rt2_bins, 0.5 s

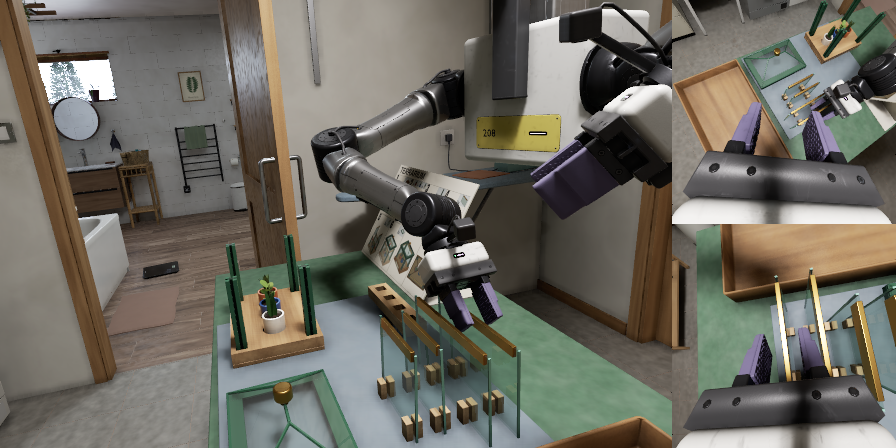R 422 225 148, 12 70 -71, 98 -20 -2, 36. L 475 373 362, 50 -59 -64, -77 -64 -1, 53. Camera 827 622 450, -43 -87 -26, -88 46 -9

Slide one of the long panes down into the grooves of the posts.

0 128 128 128 128 128 128 255 128 128 128 128 128 128 112
